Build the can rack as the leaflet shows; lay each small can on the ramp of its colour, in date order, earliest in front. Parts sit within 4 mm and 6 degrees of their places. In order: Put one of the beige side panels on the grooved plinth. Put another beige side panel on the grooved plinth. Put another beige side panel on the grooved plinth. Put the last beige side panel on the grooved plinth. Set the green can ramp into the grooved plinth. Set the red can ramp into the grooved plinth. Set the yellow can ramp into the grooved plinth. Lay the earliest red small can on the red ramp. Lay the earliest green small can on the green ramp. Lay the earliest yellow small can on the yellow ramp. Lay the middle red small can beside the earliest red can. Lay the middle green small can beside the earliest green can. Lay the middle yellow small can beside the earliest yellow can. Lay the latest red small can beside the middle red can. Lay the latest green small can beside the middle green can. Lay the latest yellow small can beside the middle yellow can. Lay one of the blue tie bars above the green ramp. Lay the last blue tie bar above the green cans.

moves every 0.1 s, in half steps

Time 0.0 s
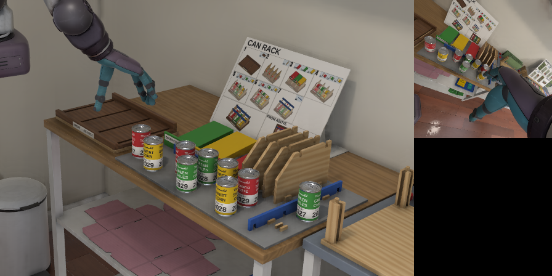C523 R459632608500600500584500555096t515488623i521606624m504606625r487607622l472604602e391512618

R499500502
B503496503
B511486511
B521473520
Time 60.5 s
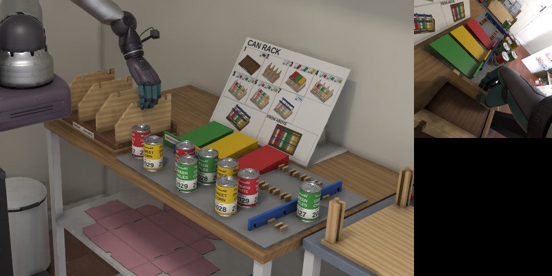C523 R462676728491599509570513430019t515529625i521565625m504563624r487564623l472573609e375569728

R502444494501482498500t500493499i500505501m500506502r500507499l501500500
R508442491500466497500l501495500
R516456487501448496500l500496500
R519478487500434494500t500501500
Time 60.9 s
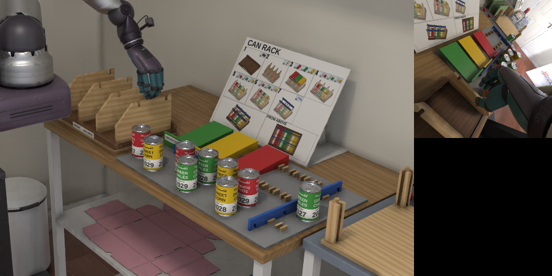C523 R464667726490599508584512447027t515525625i521567626m504567625r487568622l472570609e374560722

R520494486501426493500
R520498486501424493500
R519500484501424493500m500501500
R519498484501424493500
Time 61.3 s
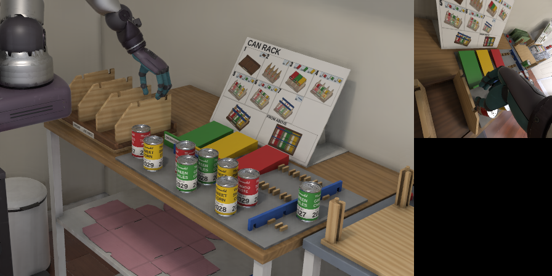C523 R467667724491600503599509490026t515526625i521567625m504567625r487568622l472570609e385548714

R520498486501424493500
R520498486502424491500
R522498484502426491500
R520496486504426493500e622466404
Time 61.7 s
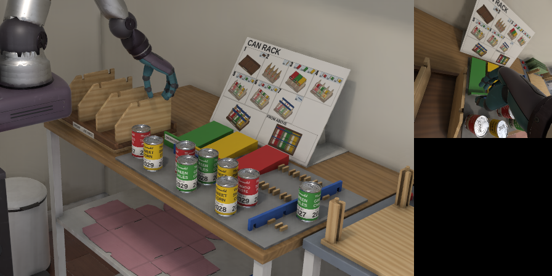C523 R471667722495600500594504535026t515526625i521567625m504568625r487568622l472570609e406538699

R519496487502424494500
R520502486502424494500
R528526479501432496500
R535556475501442496500
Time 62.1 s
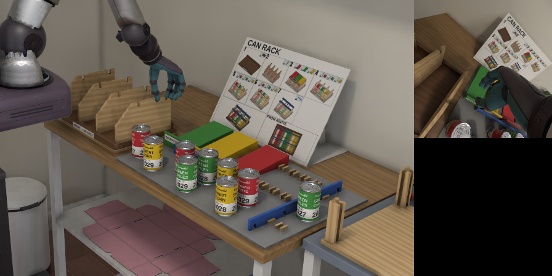C523 R476669720499600499570501571026t515526625i521567625m504568625r487568622l472570609e425535684

R539584473501462498500
R536594473
R530584478
R520562483
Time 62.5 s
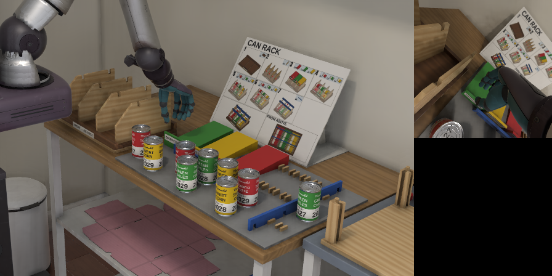C523 R482684716499600500561500579026t515526625i521567625m504568625r487568622l472570609e443546685

R512536489
hold
hold
hold
hold
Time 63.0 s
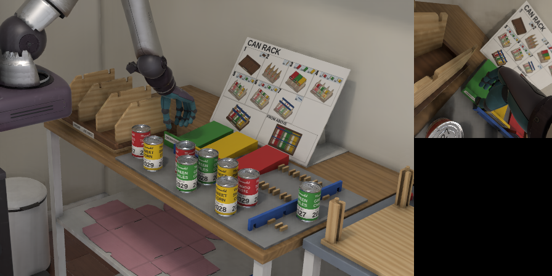C523 R483687715500600500561500579026t515526625i521567625m504568625r487568622l472570609e447551687

R500514497
R500530497
R498546499
R498552499
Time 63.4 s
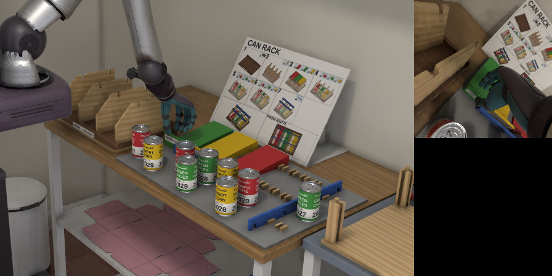C523 R483693715500600500561500579026t515526625i521567625m504568625r487568622l472570609e449554690

R498550499
R498544499
R498528499
hold
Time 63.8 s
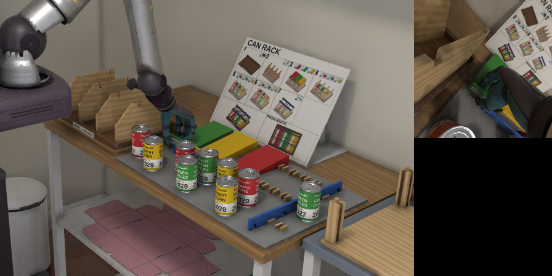C523 R483700715500600500561500579026t515526625i521567625m504568625r487568622l472570609e453561694

hold
hold
Rt500508500i500496501m500495501r500495500
Ri500490498m500491497r500491497
Rm500491497r500491497
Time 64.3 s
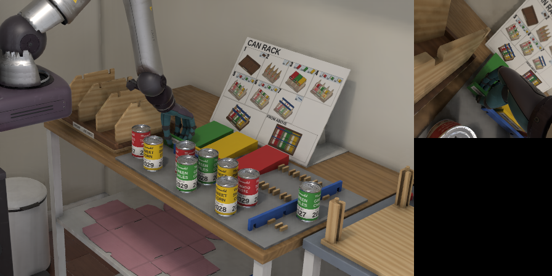C523 R483700715500600500561500579013t515532625i521560625m504561624r487561620l472570609e453562694

Ri500491497m500491496r501491497
Ri500491497m500491496r501492496
Ri499491496m500492495r501492496
Rt500502499i499491496m500492495r501492496
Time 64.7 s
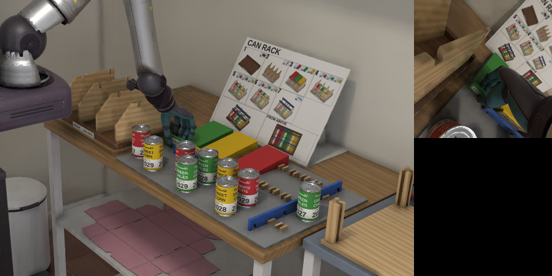C523 R483700715500600500561500579005t515532625i521553622m504551619r488551615l472570609e453562694

Rt500504498i499491496m501492495r501494498
Rt501507497i499491495m501493495r501494498
Rt501511497i499491496m500492495
Rt501515496i499491495m499493494
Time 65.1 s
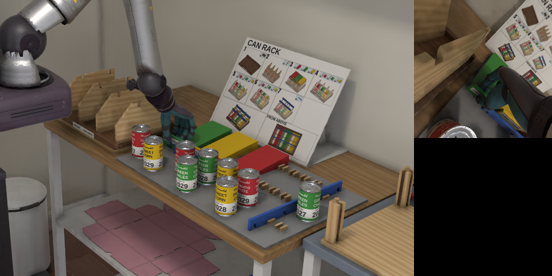C523 R483700715500600500561500579004t515529625i520548620m506547616r489544613l472570609e453562694

Rt501516496
hold
R500496497
R500484497
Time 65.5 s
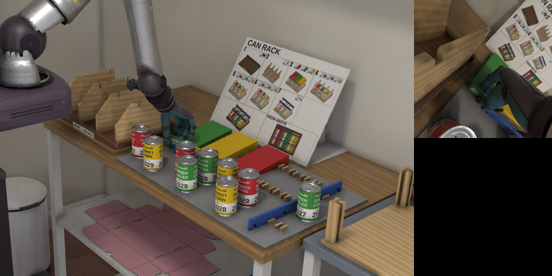C523 R483700715500600500561500579003t515529625i519548620m506547616r489544613l472570609e453562694

R498470499501500498500
R498450499504500495500
R498432499505500494500
R498414499508498491500
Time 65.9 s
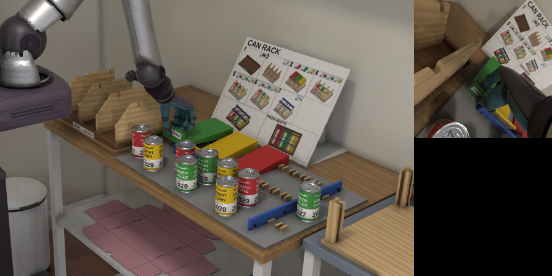C523 R483691715502600502561498579004t516529625i519549620m506547616r489544613l472570609e450556691

R497402497508498491500
R497396497509498489500
R498396496509498489500
R498404496509500489500
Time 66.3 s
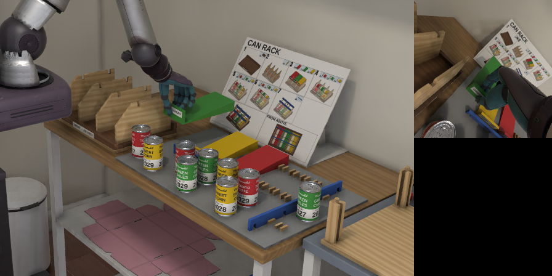C523 R483673715508599507560490580004t516529625i519549620m506547616r489544613l472570609e440543682

R498418496508500491500
R497438497505500494500
R498454499504498495500
R498472499
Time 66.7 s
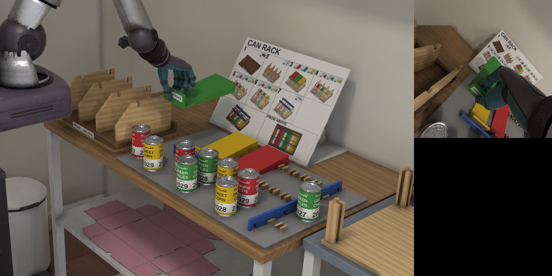C523 R483663715512599510559485579004t516529625i519549620m506547616r489544613l472570609e431535676

hold
hold
hold
R488496505
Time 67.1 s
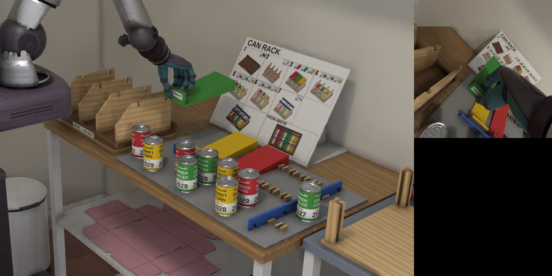C523 R483662715512599510559485580004t516529625i519549620m506547616r489544613l472570609e430535674

R473496513503500497500
R452496525
R437494533
R421494543501500496500
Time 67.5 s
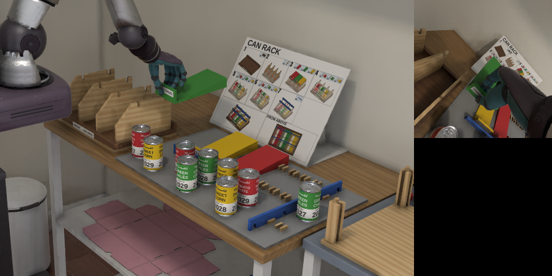C523 R475661720513599511559484579004t516529625i519549620m506547616r489544613l472570609e426533677

R409494551
R401496554502502494500
R401496554
R399498553502500494500
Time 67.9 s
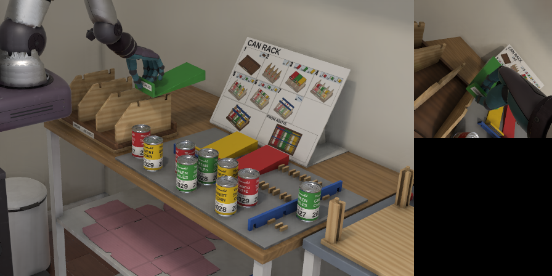C523 R458661730515598511559482579004t516529625i519549620m506547616r489544613l472570609e416532683

R401498554
R399500553502500494500
R401500554
R400500551502500494500
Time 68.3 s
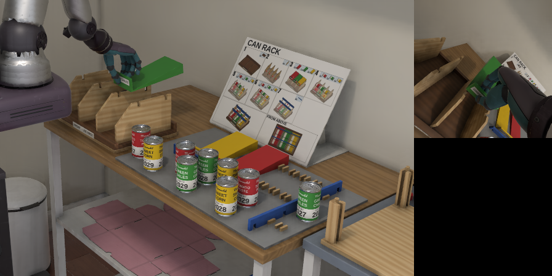C523 R441661740518598512558480579004t516529625i519549620m506547616r489544613l472570609e404532689

R403498551e423508526
R413498546503500497500
R426500540503502497500
R449510525
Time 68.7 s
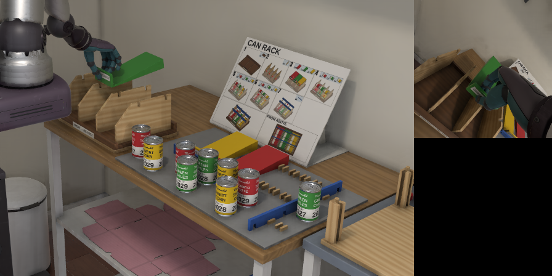C523 R427661748520597513558478578004t516529625i519549620m506547616r489544613l472570609e392533693

R470516514
R486516504
hold
hold
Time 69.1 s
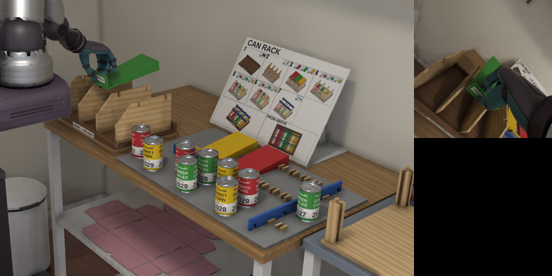C523 R424664749520597513558477578004t516529625i519549620m506547616r489544613l472570609e389535697

hold
R501506498498498499500
R504516498496498499500
R503522497
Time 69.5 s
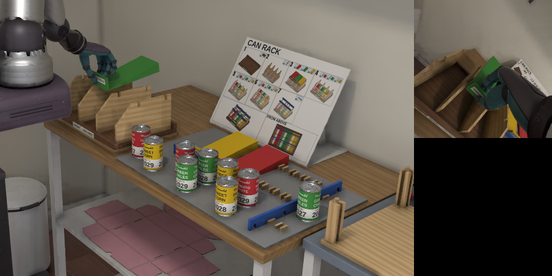C523 R424666749521597511557479579004t516529625i519549620m506547616r489544613l472570609e390536698

R498522496
R492522491498500499500
R488524487
R480528480
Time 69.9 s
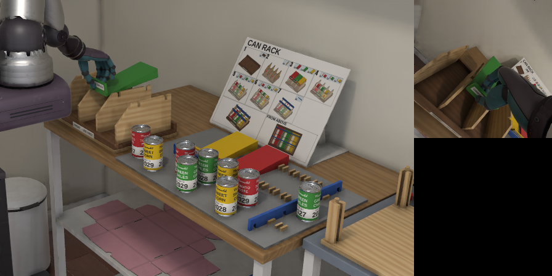C523 R423670748521597510557479579004t516529625i519549620m506547616r489544613l472570609e389539703

R476530476499500502500
R473532474
R474534472497500503500
R478538476496500505500
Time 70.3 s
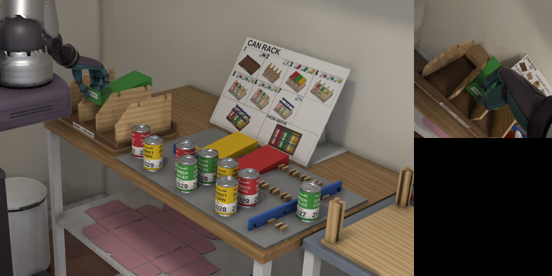C523 R418676744519598509558481580004t516529625i519549620m506547616r489544613l472570609e388543708

R485542484495500506500
R494546492493500508500
R498548496492500509500
R500546497491500511500
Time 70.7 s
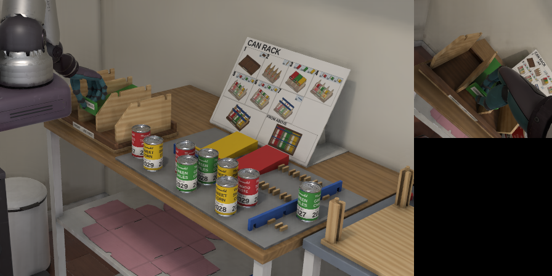C523 R417684743514599504558488580004t516529625i519549620m506547616r489544613l472570609e389548714

R501540498492500509500
R500528497495500506500
hold
R500502497
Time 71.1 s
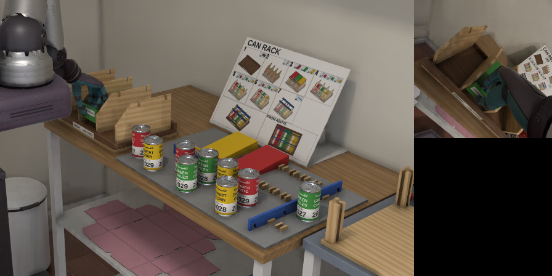C523 R417689743511599501559493580004t516529625i519549620m506547616r489544613l472570609e392552718

hold
hold
R500504497502500501500
R500512497
R500518497500502503500
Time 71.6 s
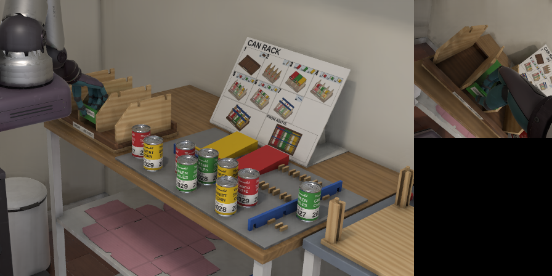C523 R417690742510599501559493581004t516529625i519549620m506547616r489544613l472570609e393553719

R501520498
R501518498
R501518498501500498500
R500516500
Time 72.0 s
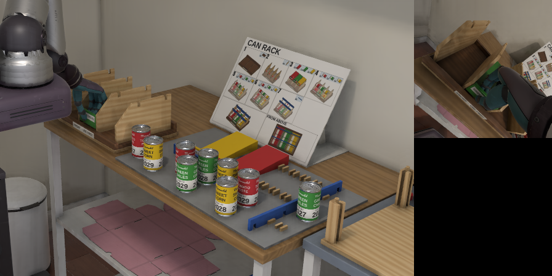C523 R417694743509600501560494580004t516529625i519549620m506547616r489544613l472570609e394556722

R501516498
hold
R501504498501500498500
hold
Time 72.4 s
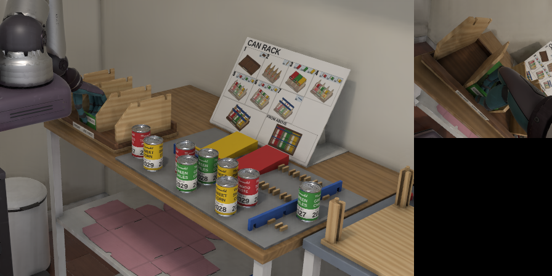C523 R417696743510600501560493580003t516529625i519549620m506547616r489544613l472570609e394559724

hold
R500498497t499504500i500494497m500497499
Rt500501500i500498499m500499500
R500496497t500499500i500501500m500501500r500501500l500501500
R500494497t500498499i500504500m500503500r500504501l500504500
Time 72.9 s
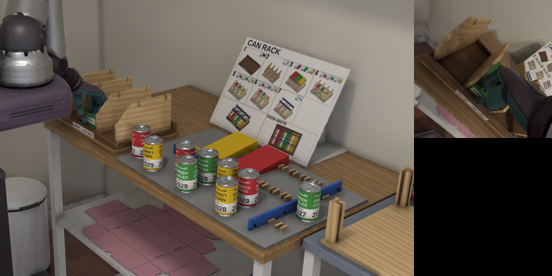C523 R417696743510599501559493580007t516527625i519549620m506547616r489545613l472571609e394559724

R500480497t500496499i500506500m500505500r500506501l500506500
R500462497t500497499i500513503m501511505r499514505l500502500
R500434497t500499500i501513505m501513507r499514506l500497500
R500410497t499502500i501510504m500512507r499514506l500495500
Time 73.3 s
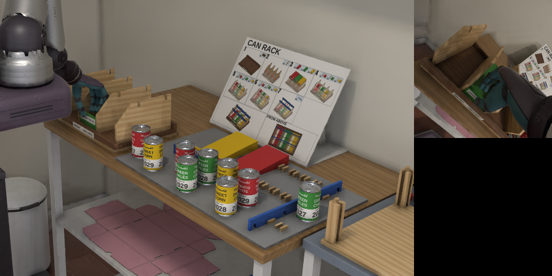C523 R417688743510599502559493580022t516524625i520562624m507560622r488560619l472572609e393553719

R500386497i501506502m498508504r499509503
R505376494r499506502
R531392476497502503500m498503501
R562420456498504506500
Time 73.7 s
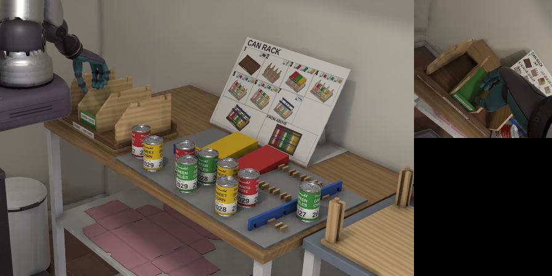C523 R420669741509600501560493580026t515526625i521566625m504567625r487567622l472570609e390536698

R592454436495506509500r500501500
R608478427493506508500i500501501
R615494422493506508500
R616500420493508508500
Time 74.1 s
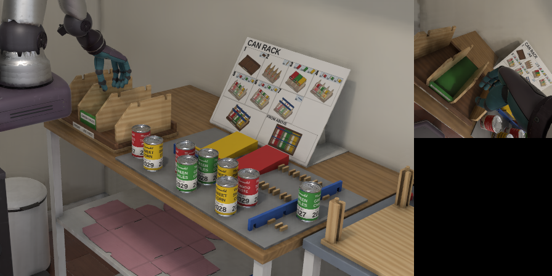C523 R438665729505600497563499578026t515526625i521567626m504567625r487568621l472570609e402530685

R613500421495508509500
R612498422495508509500
R608498424493506508500
R606498425493506508500
